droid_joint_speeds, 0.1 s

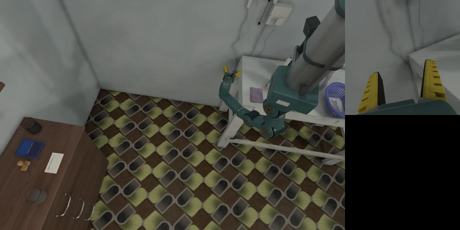R joints -49 -24 62 41 -86 -51 -84, 462 256 132, 98 -4 -17, -4 -100 0, 92. Torso joints 347. Base. Camera -724 303 1294, 47 17 -87, 38 -92 3

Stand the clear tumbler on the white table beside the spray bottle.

[0.00, -0.01, 0.00, 0.00, 0.00, 0.00, 0.00, 0.00, 0.000, -0.015, 0.099, 0.43]
